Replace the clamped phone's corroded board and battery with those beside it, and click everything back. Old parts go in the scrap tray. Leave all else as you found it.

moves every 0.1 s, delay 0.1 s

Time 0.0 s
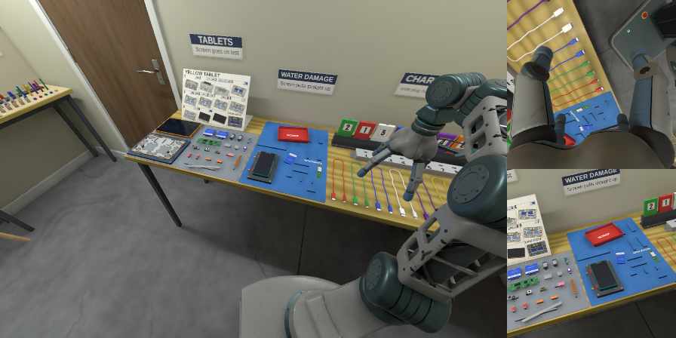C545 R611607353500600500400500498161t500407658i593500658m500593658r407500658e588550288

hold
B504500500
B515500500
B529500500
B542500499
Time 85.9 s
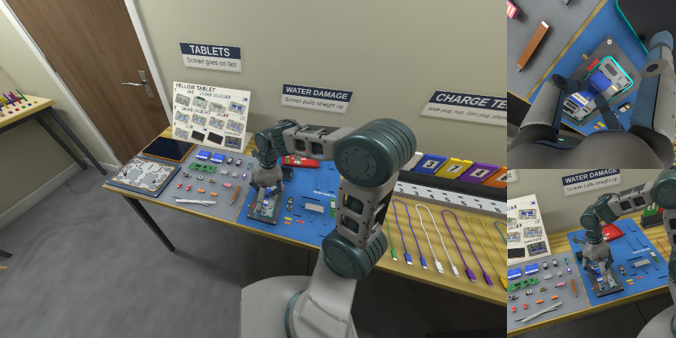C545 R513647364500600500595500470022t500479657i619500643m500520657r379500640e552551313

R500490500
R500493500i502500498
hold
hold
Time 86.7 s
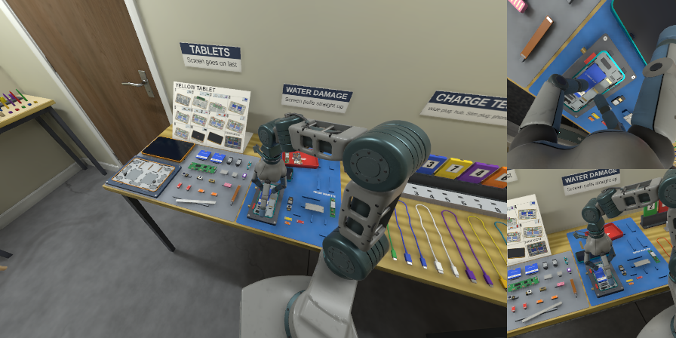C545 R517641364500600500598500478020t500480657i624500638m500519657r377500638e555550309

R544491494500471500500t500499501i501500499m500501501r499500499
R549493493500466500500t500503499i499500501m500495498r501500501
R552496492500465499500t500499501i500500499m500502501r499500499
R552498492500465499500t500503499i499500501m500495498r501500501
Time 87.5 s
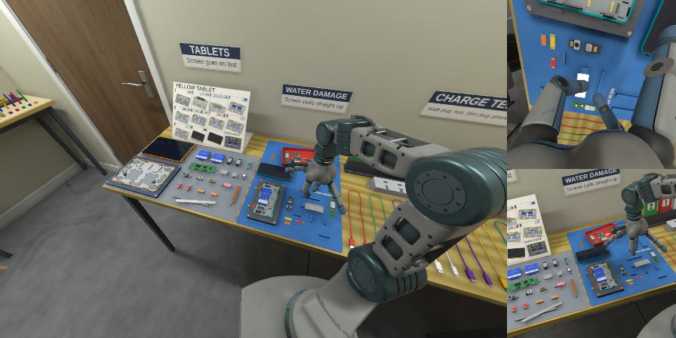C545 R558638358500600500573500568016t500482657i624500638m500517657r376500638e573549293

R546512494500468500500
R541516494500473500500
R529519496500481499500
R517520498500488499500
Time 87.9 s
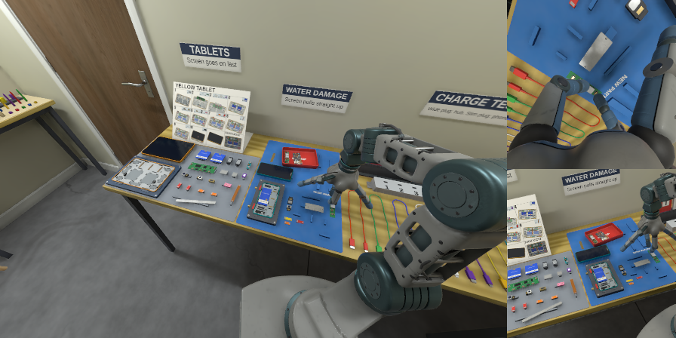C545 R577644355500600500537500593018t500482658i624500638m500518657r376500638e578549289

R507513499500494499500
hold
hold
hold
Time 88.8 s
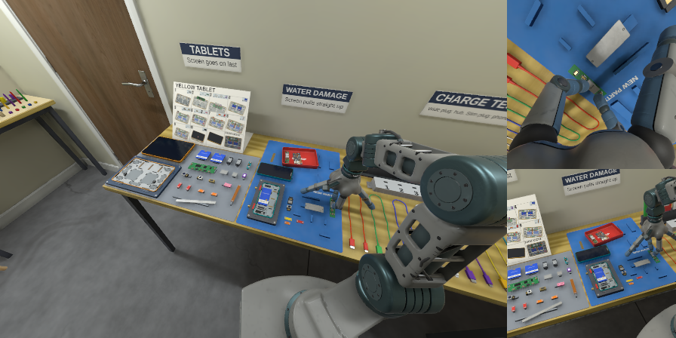C545 R580649355501600500530500595018t500482658i624500638m500518657r376500638e579550291

R501506500
R500504500
R500503500
hold
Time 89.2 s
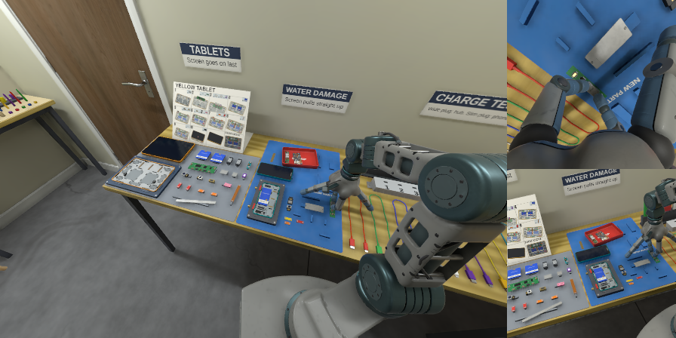C545 R580651355500600500530500595018t500482658i624500638m500518657r376500638e579550293

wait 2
Rt500505500m500496500
hold
Rt500505500m500495500
Rt500501500m500495500
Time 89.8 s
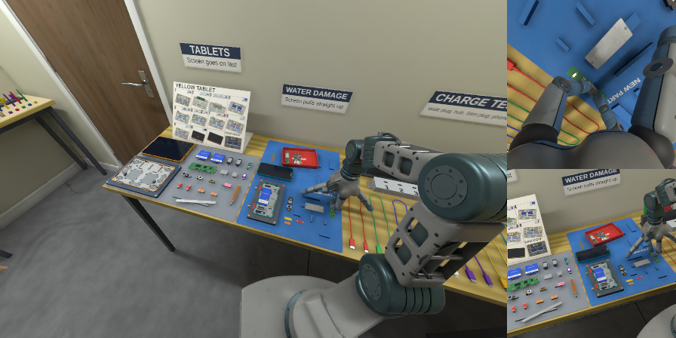C545 R580652355500600500530500595012t500485658i624500638m500516657r376500638e579550293

Rt500503498m500496498r501500501
Rt500507496i497500503m500491495r505500505
Rt500511494i493500506m500486491r507500506
Ri493500506m500485491r507500506
Rt500511494i493500506r507500505
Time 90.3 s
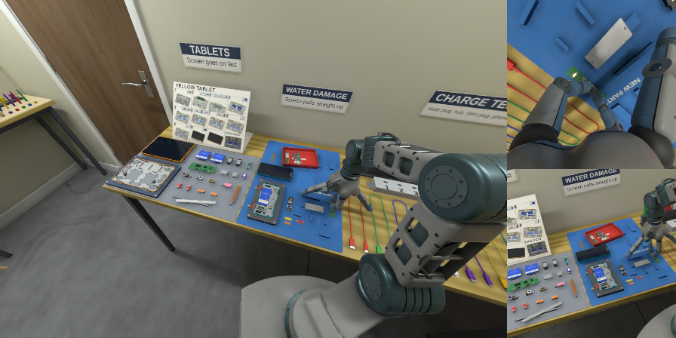C545 R580652355500600500530500595011t500485658i622500640m500515658r379500641e579550293

Ri493500505r507500505
R500500500i493500505r507500505
R500499500i493500505r507500505
R500496500i493500505r507500505
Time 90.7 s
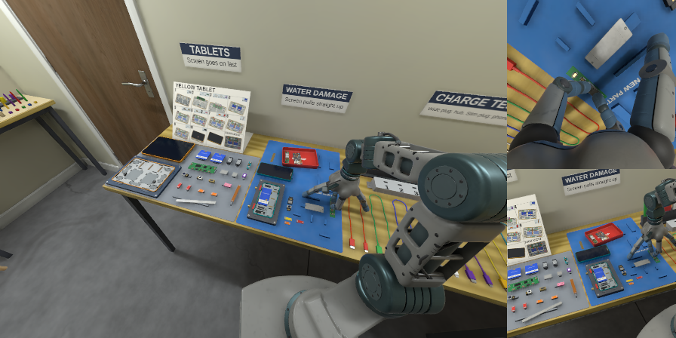C545 R580652355500600500530500595012t500485657i613500647m500515657r387500647e579550293

R500492500i493500505r507500504
R497487500i495500503r507500504
R492481501i499500500
R481478503i502500499r505500503
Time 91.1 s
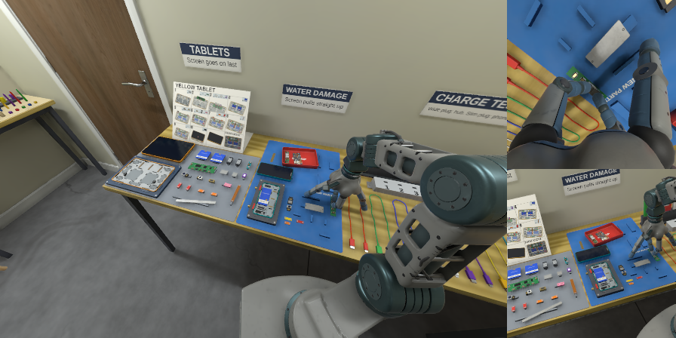C545 R580648355500600500530500595012t500485657i606500652m500516658r396500652e579550291

R469480505i499500500r504500502
R457484506i497500502
R449488507i499500501
R446492507500500500500i498500501r502500501
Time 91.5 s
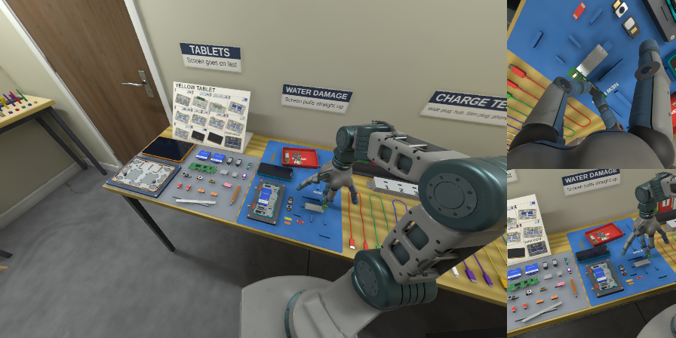C545 R567640357500600500530500595012t500485657i605500653m500516658r401500655e576549290

R445496507i500500499
R445499508i502500499
R444502508i499500500
R448506507i497500502
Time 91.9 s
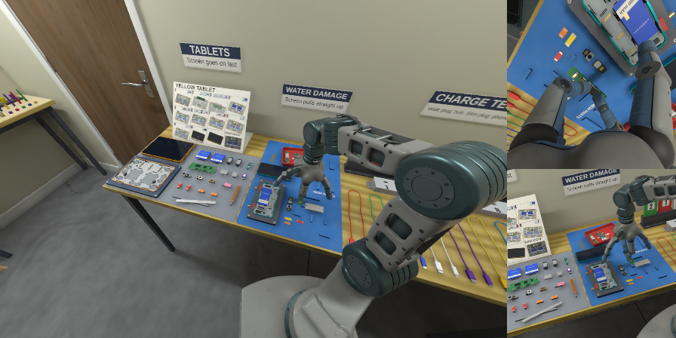C545 R544638360500600500530500595012t500485657i604500653m500516658r402500656e569549297

R454509506i499500500
R464512505i498500501e484506518
R476514503
R488513501i497500501
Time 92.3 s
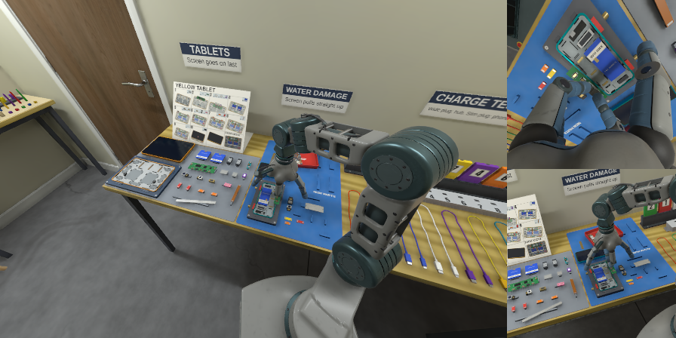C545 R524641363500600500530500595012t500485657i603500653m500516658r402500656e561550306

R495511501
R500507500
R501503500i497500501
hold
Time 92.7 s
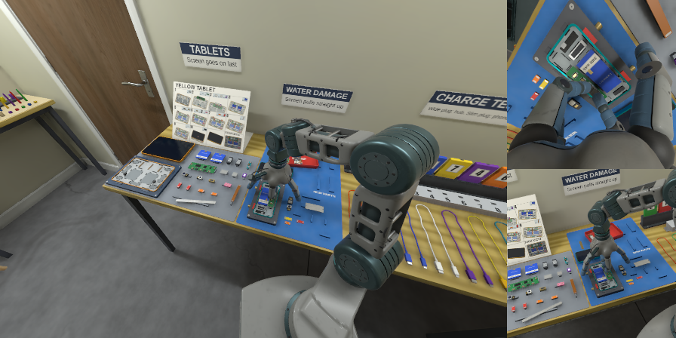C545 R521646363500600500530500595012t500485657i600500655m500516658r402500656e558551309

hold
hold
R500500499501500500500
hold
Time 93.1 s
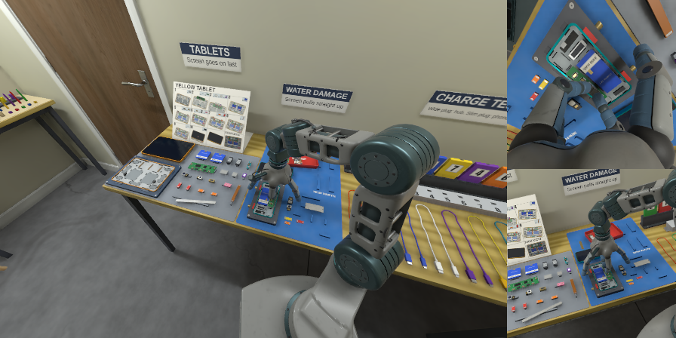C545 R521646363500600500530500595012t500485657i598500655m500516658r402500656e558551309

R500502499
R500503500
R500503500
R500503500
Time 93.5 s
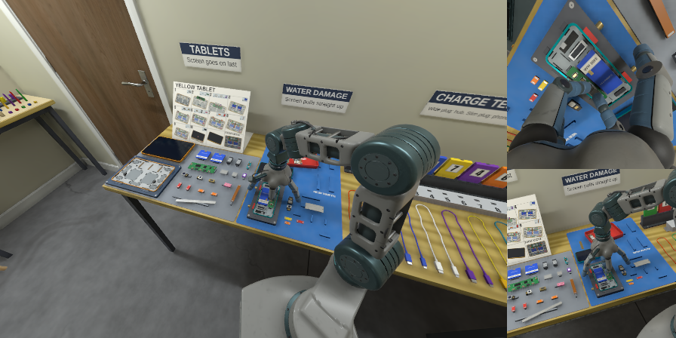C545 R521647363500600501530499595012t500485657i598500655m500516658r402500656e558551308

hold
R500501500
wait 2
Rt500509495i502500499m500486492r498500499
R500499500t500504498i511500494m500492496r487500493
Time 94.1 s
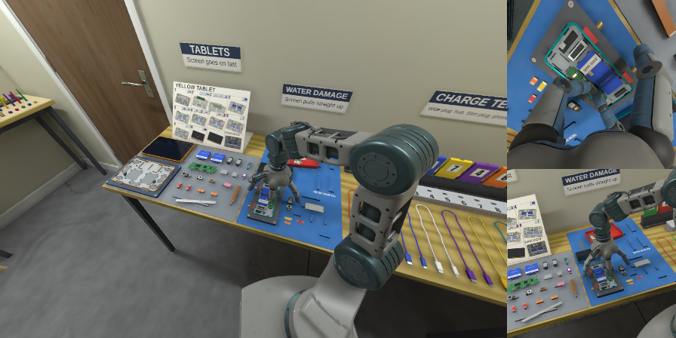C545 R521648363500600501530499595012t500485657i598500655m500516658r402500656e558551309

Rt500499500i520500488m500499499r483500490
Rt500497500i519500488m500502500r478500485
Rt500496500i514500490r484500488
Ri510500492
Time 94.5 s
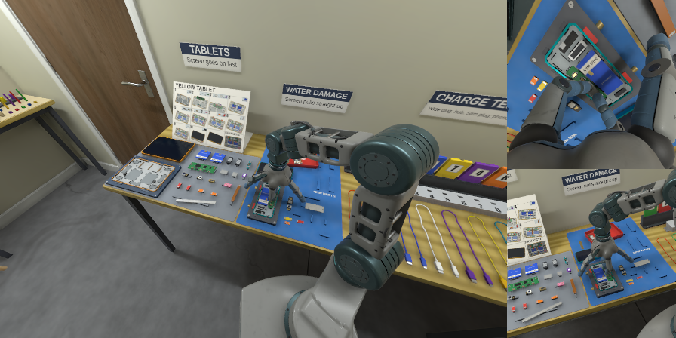C545 R521647363500600501530499595014t500484657i616500645m500516657r384500645e558551309

Rt500499500i507500494r495500495
hold
R500499500
R500496500
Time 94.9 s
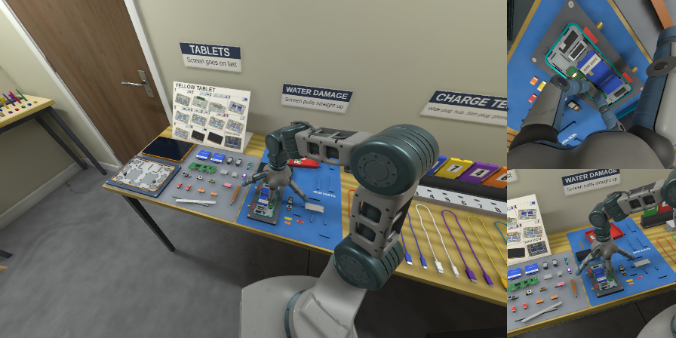C545 R521647363500600501530499595017t500482657i624500638m500518658r377500639e558551309

R500493500
R500490500
R500491500
hold
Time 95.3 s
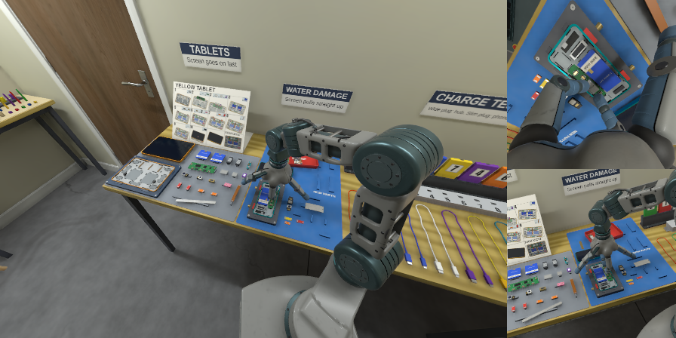C545 R521644363500600501530499595017t500482657i624500638m500518658r376500638e559551308

hold
hold
R502496499500494499500t500501500m500497499
R504493497500487499500t500504498i497500503m500492496r502500501
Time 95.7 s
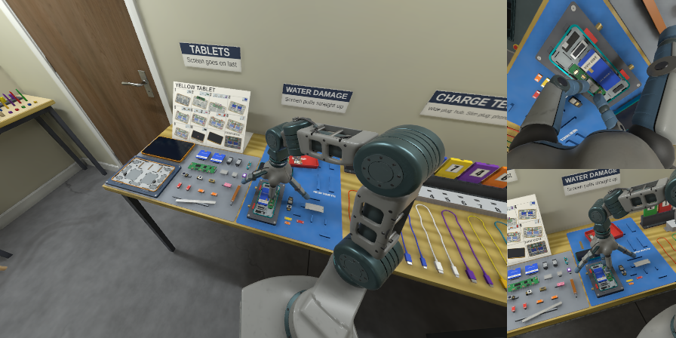C545 R521644363500600501529499596017t500482657i624500638m500518657r376500638e559551307

R508492494500476500500t500501500i500500501m500497499r500500499
R512494492500465500500t500504498i497500503m500493497r502500502
R515496490500455500500t500506497i493500506m500491495r505500504
R517499489499450500500t500498501i501500499m500504502r499500499
